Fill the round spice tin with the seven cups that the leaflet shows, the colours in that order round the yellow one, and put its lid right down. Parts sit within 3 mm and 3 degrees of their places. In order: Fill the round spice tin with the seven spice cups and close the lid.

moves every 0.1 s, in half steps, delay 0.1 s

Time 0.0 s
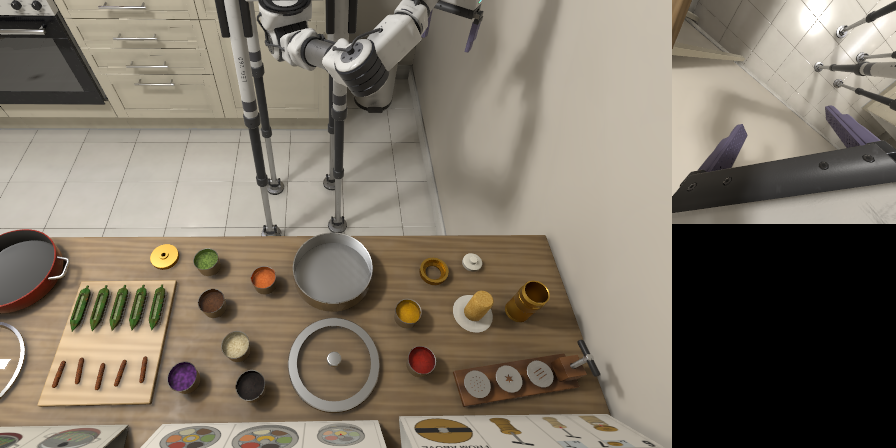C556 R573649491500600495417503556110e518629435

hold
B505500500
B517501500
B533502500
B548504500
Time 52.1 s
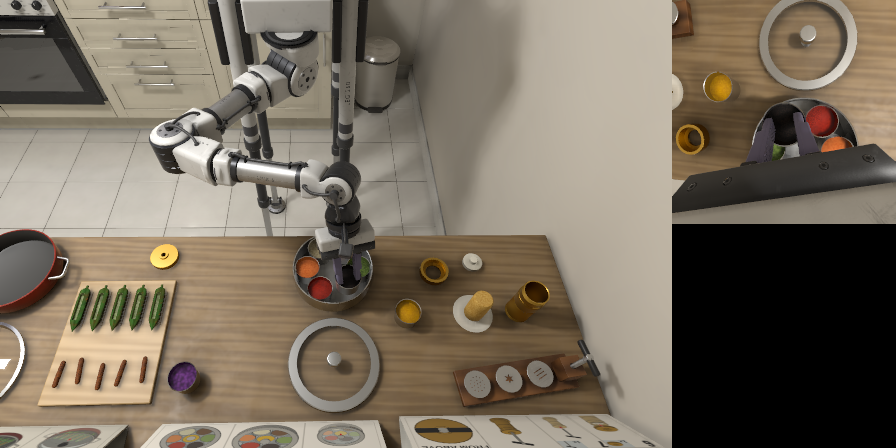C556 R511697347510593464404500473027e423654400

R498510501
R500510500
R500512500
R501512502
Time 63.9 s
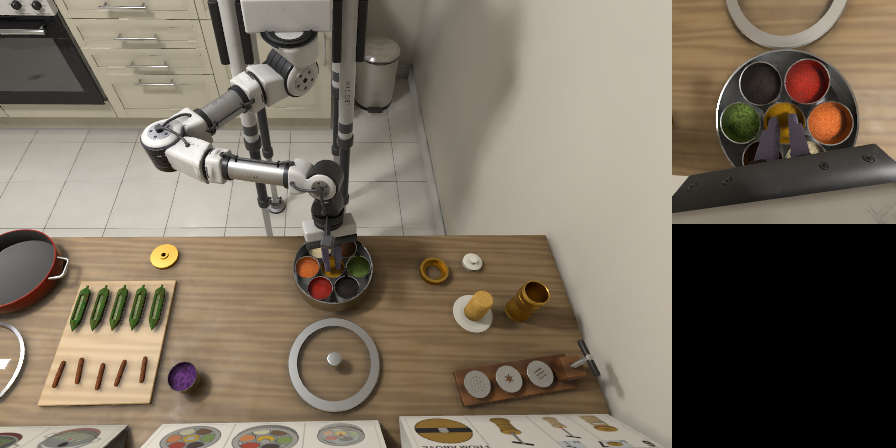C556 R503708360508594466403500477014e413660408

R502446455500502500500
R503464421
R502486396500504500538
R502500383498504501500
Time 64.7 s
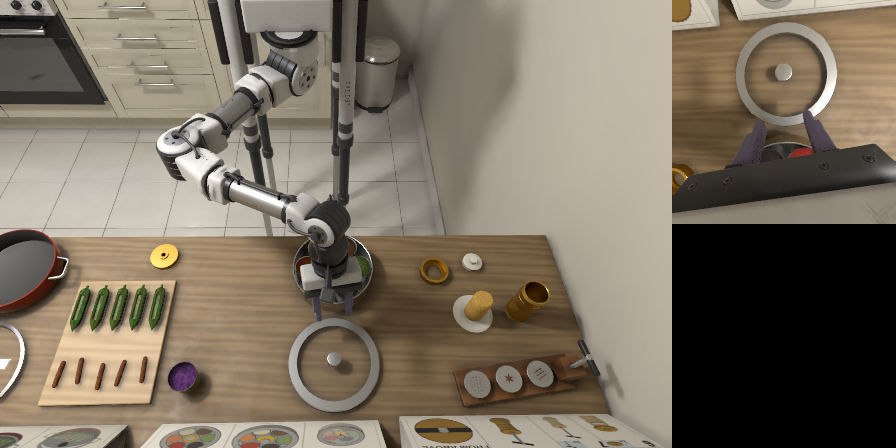C556 R504701322506594466402500481052e429656396

R502516416497504500500e546508474
R500524449e528512483
R500526477e512512493
R499518493
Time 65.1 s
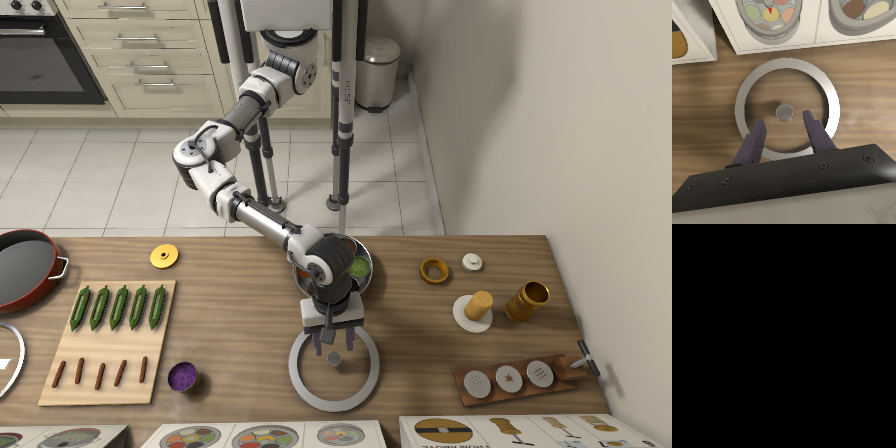C556 R504705311506593465401500483052e435658392

hold
hold
hold
hold
R500510497
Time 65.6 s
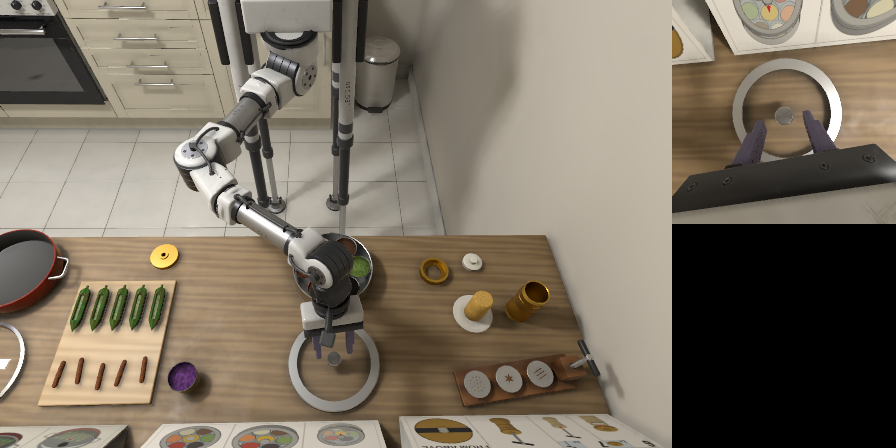C556 R504705310506593464401500483052e435658392

R501522492
R501532489
R503534490500500500488
R503530495
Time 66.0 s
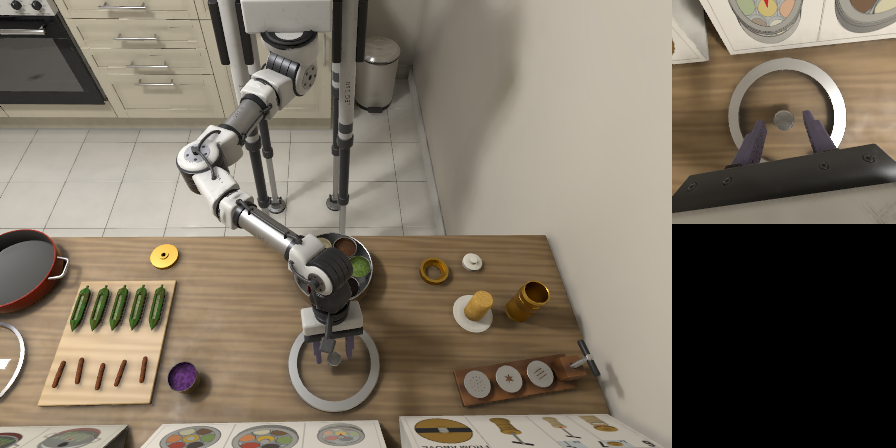C556 R504711309506593464401500483052e436661391

R502520496500500500460
R499510498500500500460
R500506500500500500467
hold
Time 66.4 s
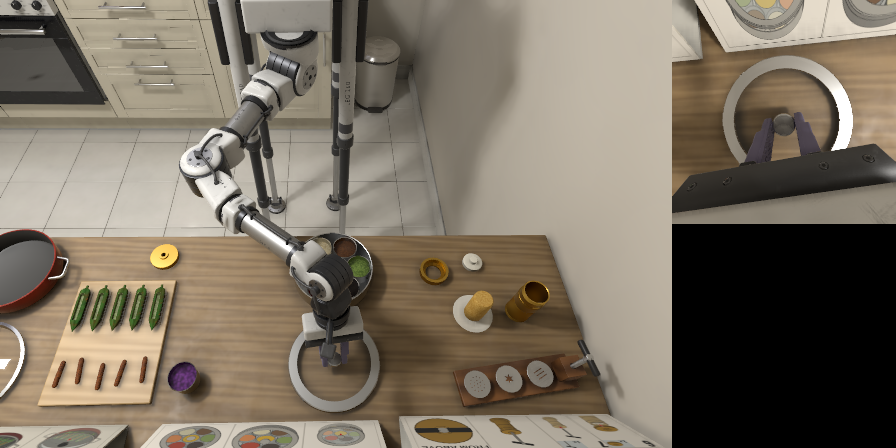C556 R504713308506593464401500483029e437662391

hold
R500492500
R500476500
R499442498
R499416506
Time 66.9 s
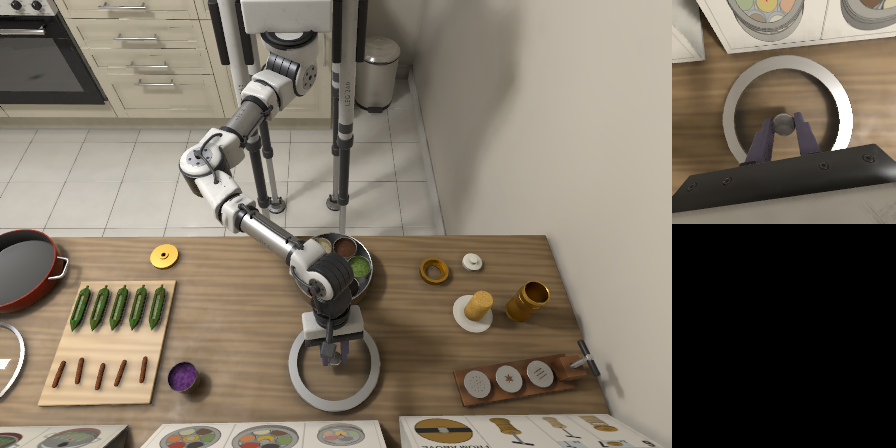C556 R504709308506593465401500483029e437660391

R498404527e486446508
R499416557500498500500e468450518
R497446587500496500500e453468527
R495472606500496500500e441488535
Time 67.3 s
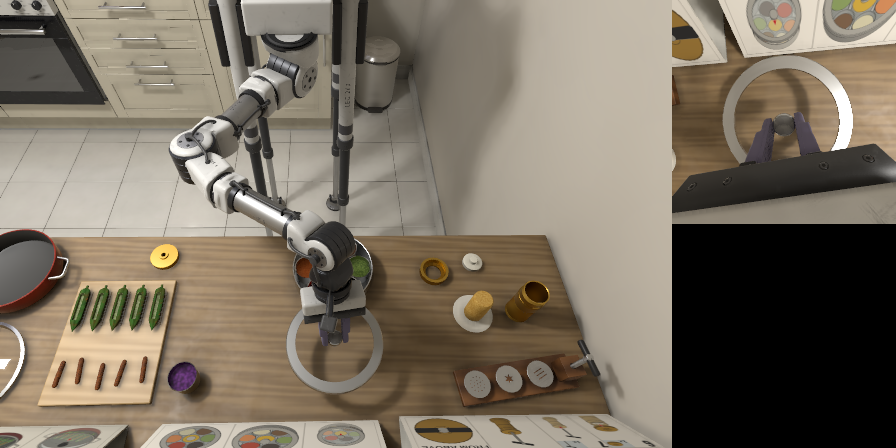C556 R504692318506593464402500482029e432651394

R494496617502496499500e439504539
R495498616502496499500e447498537
R497504618502496499500e450502537
R497506615500496500500e456502535
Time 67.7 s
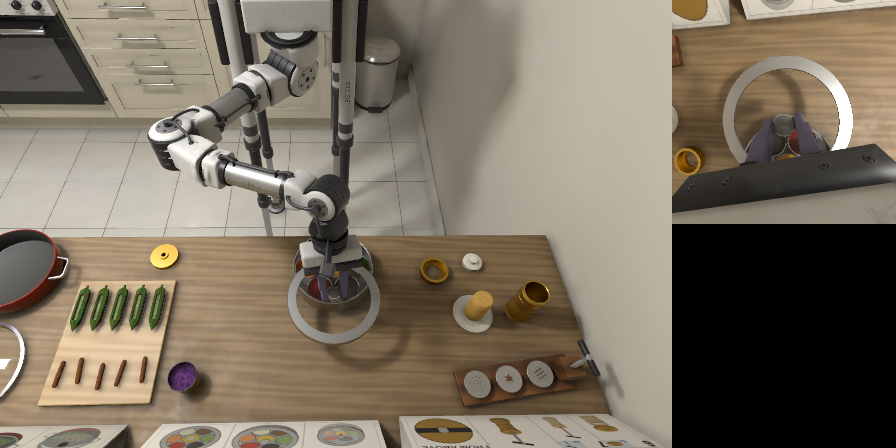C556 R504692341507593464402500479029e420651402

R495514603500496500500e465508530
R496524585e473510524
R498526555503498500500
R500524528
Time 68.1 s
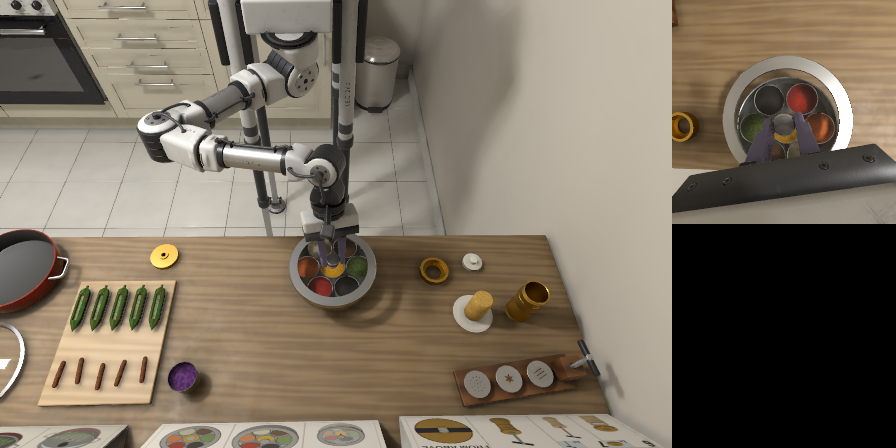C556 R503696359508593465403499477029e414653407

R500516510
hold
hold
hold
hold
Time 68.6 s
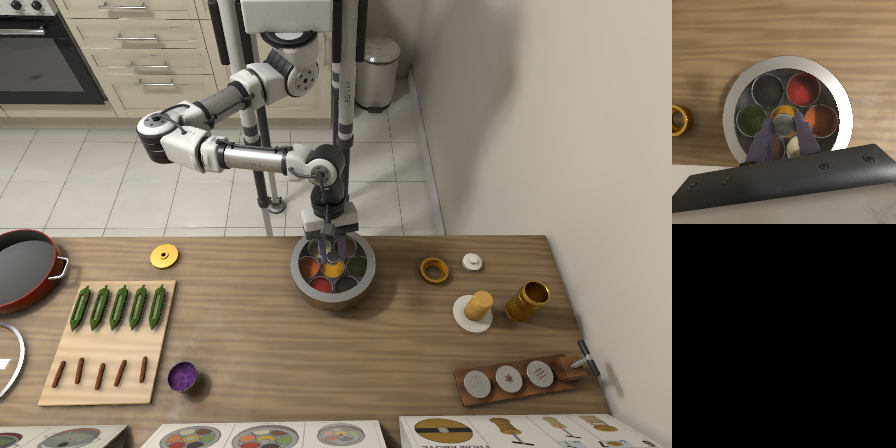C556 R503698360508594465403500477029e414654407

R500500503
R501502504
R500508503
R500510500
R500512500
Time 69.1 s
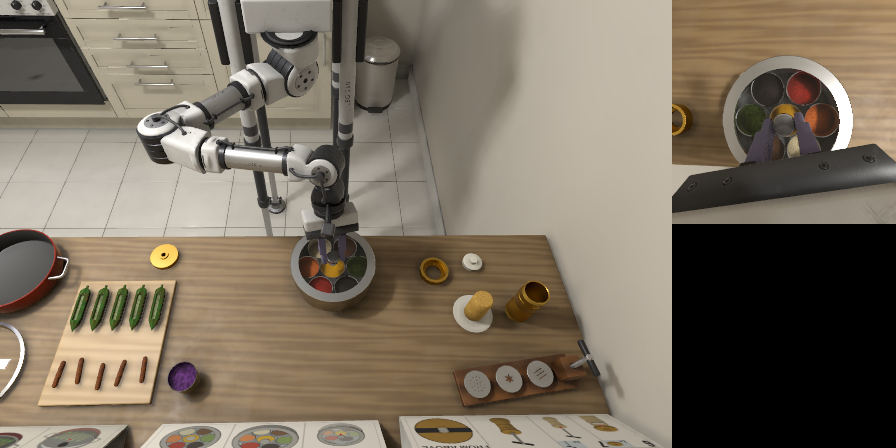C556 R503700360508594466403500477029e414655407

R500510500
R501510502
R500510500
R500510500
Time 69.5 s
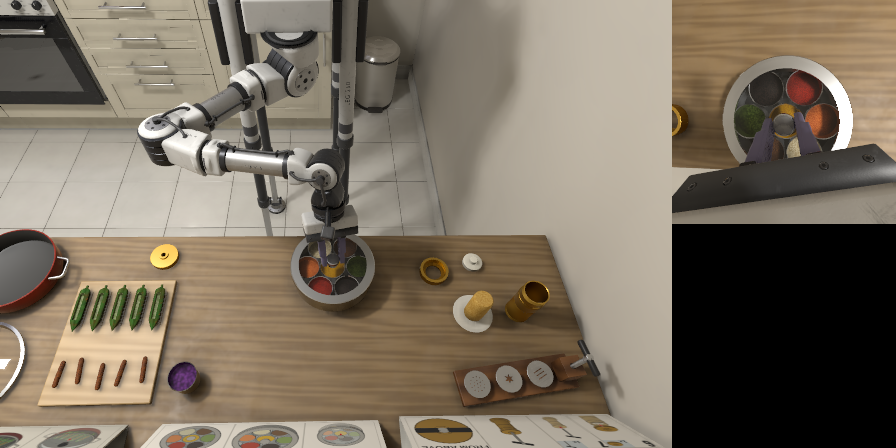C556 R503702360508594465403500477029e414656407

R498510501
R500510503
hold
hold
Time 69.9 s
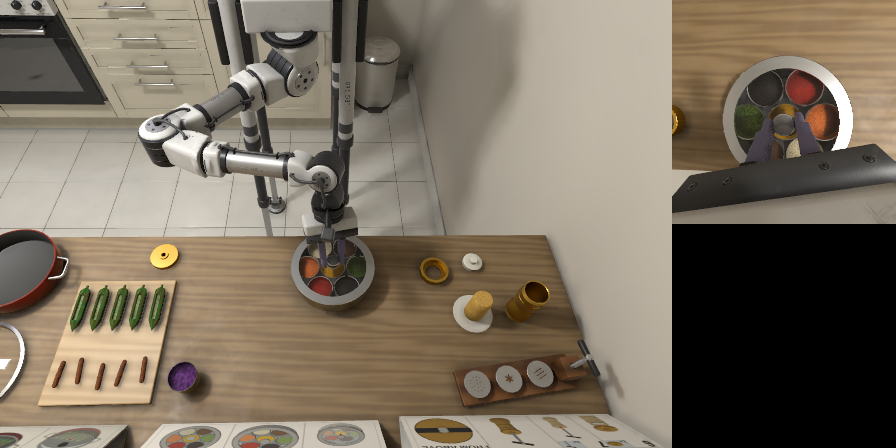C556 R503703360508593465403499477029e414657407

R500500500500500500500
hold
hold
hold
R500498500
hold
hold
hold
R500500500500500500523
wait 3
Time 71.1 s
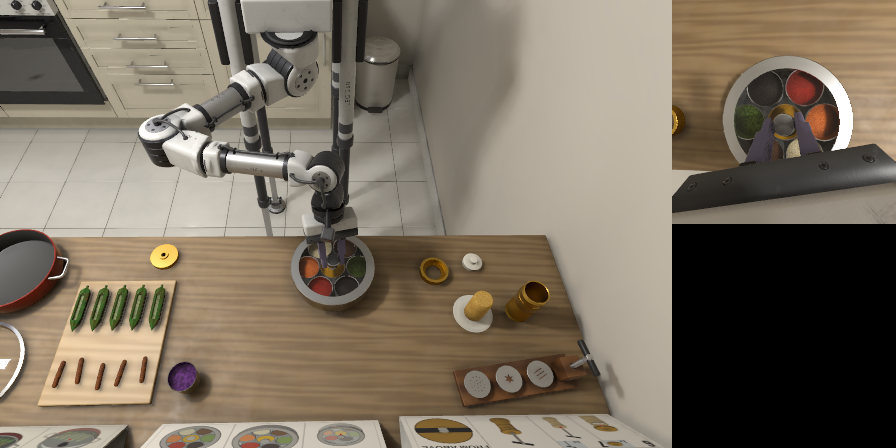C556 R503703360508593465403499477040e414657407

hold
hold
R500500500500500500528
R500494500
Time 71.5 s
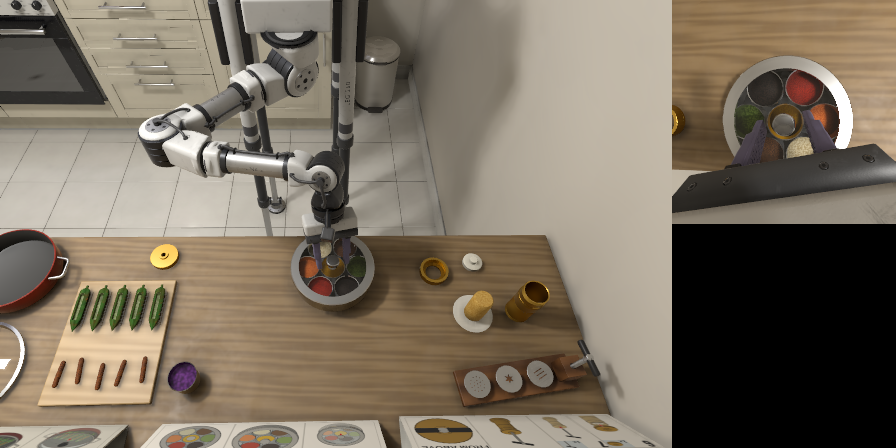C556 R503703360508593465403499477066e414657407

R501484502
R499456506
R497426510
R491408530
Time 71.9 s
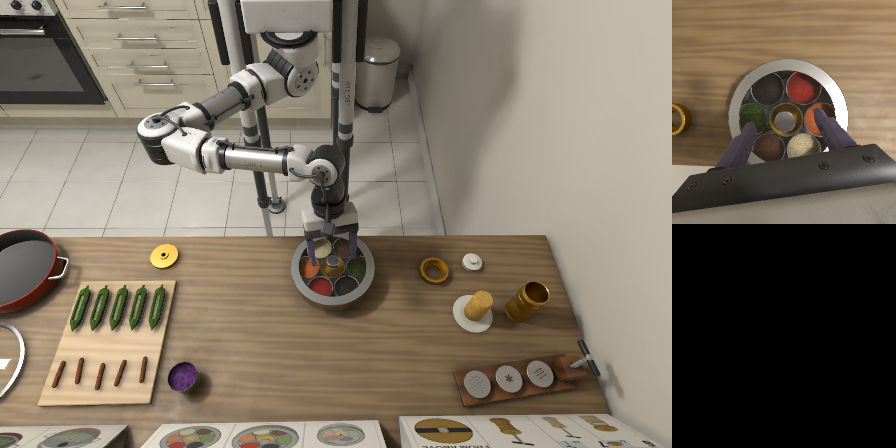C556 R503695361508593465403499477080e414653407

R485410555e482454522
R482426571e477458529
R483446575e475468530
R486466562502500499500
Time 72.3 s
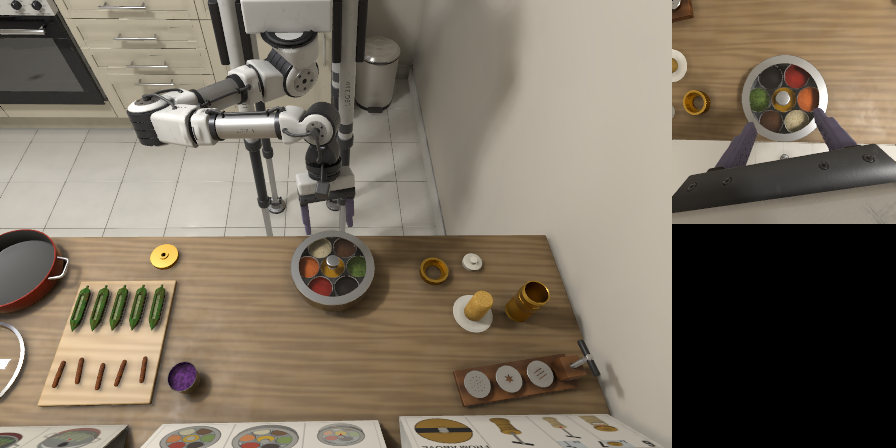C556 R500680374508593464403499477080e410645412

R488480543
R495490522
hold
hold
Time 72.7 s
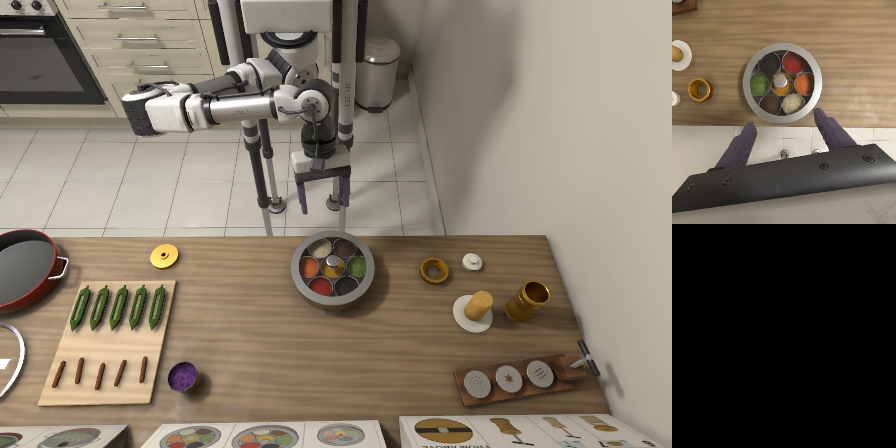C556 R499677380508593465403500477080e408644415

hold
hold
hold
hold
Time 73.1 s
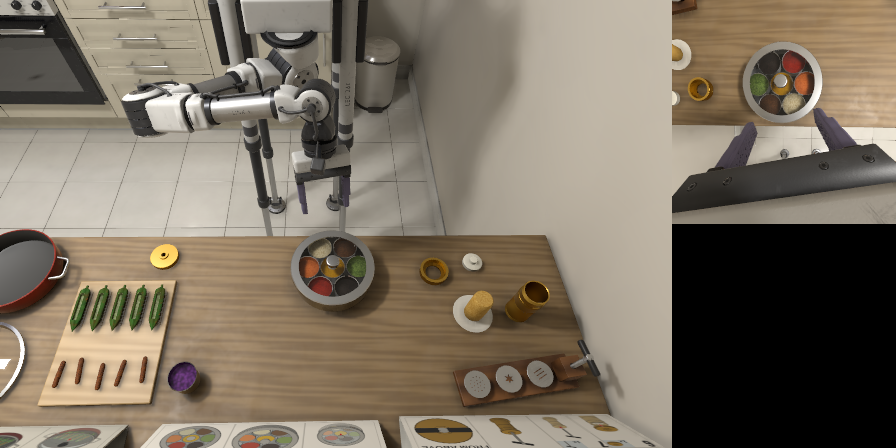C556 R499677380508593465403500477080e408644415

hold
hold
hold
hold
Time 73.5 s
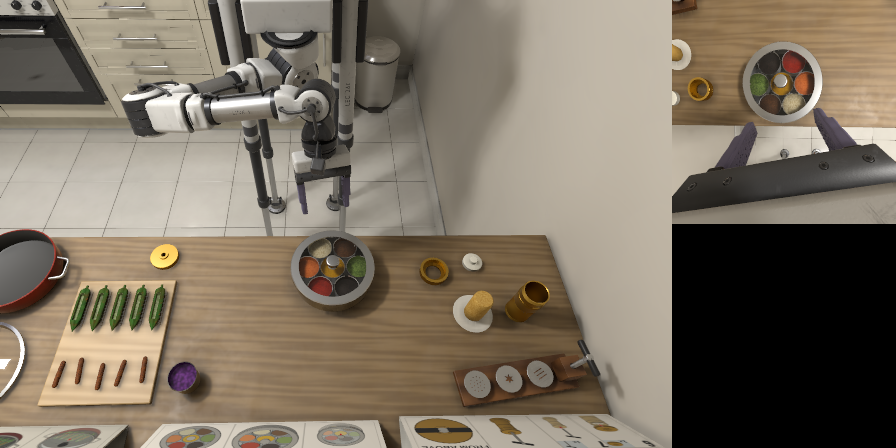C556 R499677380508593465403500477080e408644415

done
